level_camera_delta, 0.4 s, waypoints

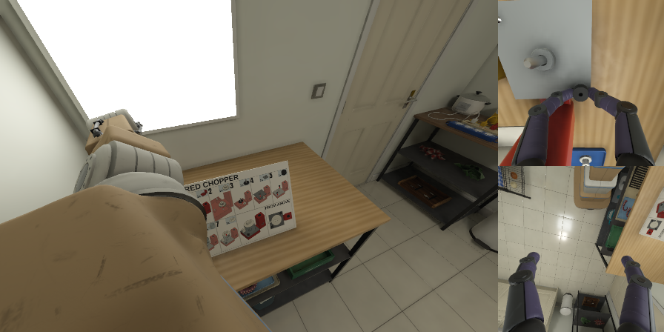R 411 163 9, 0 100 0, -54 0 84, 126, tips 0 -74 146, 0 74 147. L -413 662 531, 0 100 0, -34 0 94, 19, tips 0 18 146, 0 -18 147. Base. Head 57 40. Camera 722, 0 65 76, 100 0 0

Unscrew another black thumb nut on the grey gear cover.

R500500500 L500500500500456500485t500487495i500520492 B500500500
